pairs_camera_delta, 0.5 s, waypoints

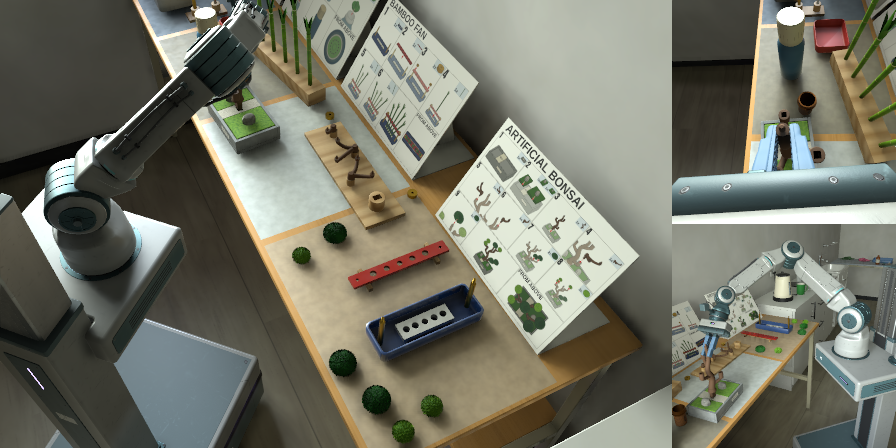R -263 -440 1625, -32 4 94, 87 -38 32, 13. Base. Camera 1214, 1 -64 -77

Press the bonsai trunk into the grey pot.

position x=+0 y=+8 z=+9 rotation rx=+0.0 ry=+0.3 rz=+0.4 grip=-13 | base forward=+0 left=+0 turn_left=+0.1
